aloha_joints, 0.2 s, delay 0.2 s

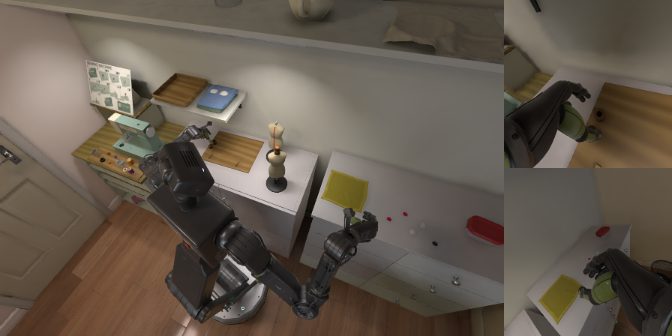R joints 5 48 49 130 53 -94 78, 403 -459 339, 70 42 -58, 51 -86 -1, 27, tips 15 26 124, 21 68 126, 4 68 125, -12 68 121, -28 71 110. L joints 4 58 -1 99 30 -68 81, 488 515 68, 32 -18 -93, -48 -88 1, 70, tips 15 -4 125, 24 -89 125, 6 -89 125, -10 -40 66, -22 -39 60. Torso joints 474. Base. Camera -101 -452 1147, 42 44 -80, 65 -76 -7
[0.077, 1.017, -0.022, 1.720, 0.515, -1.188, 1.410, 0.73, 0.015, -0.004, 0.125, 0.024, -0.089, 0.125, 0.006, -0.089, 0.125, -0.010, -0.040, 0.066, -0.022, -0.039, 0.060, 0.084, 0.832, 0.848, 2.270, 0.926, -1.635, 1.354, 0.28, 0.015, 0.026, 0.124, 0.021, 0.068, 0.126, 0.004, 0.068, 0.125, -0.012, 0.068, 0.121, -0.028, 0.071, 0.110, 0.474, 0.000, 0.000, 0.000]

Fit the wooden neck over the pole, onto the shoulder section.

[0.090, 1.000, -0.039, 1.707, 0.499, -1.181, 1.410, 0.58, 0.015, -0.013, 0.125, 0.024, -0.083, 0.125, 0.006, -0.084, 0.125, -0.010, -0.040, 0.065, -0.022, -0.039, 0.060, 0.084, 0.832, 0.848, 2.270, 0.926, -1.634, 1.354, 0.28, 0.015, 0.026, 0.124, 0.021, 0.069, 0.126, 0.004, 0.068, 0.125, -0.012, 0.068, 0.121, -0.028, 0.071, 0.110, 0.474, 0.000, 0.000, 0.000]
